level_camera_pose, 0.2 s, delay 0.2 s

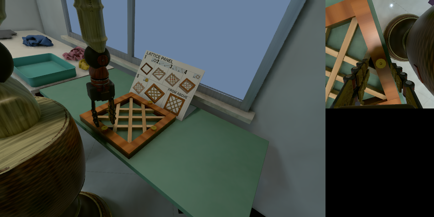R -198 473 545, 0 100 -1, -80 0 -60, 50. Base. Camera 567, 7 57 82, 99 -12 0
R451618386500600499420500440050 B500500500

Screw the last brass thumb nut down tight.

R453599390500600500420499440050
